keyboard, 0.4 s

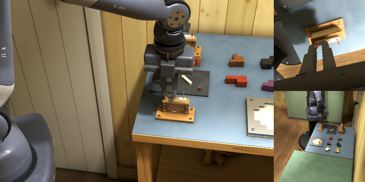R 54 634 737, 0 100 1, 98 0 -17, 13. Camera 716, -3 65 76, 100 4 0

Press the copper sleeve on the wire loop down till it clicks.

> d8 r13 w7
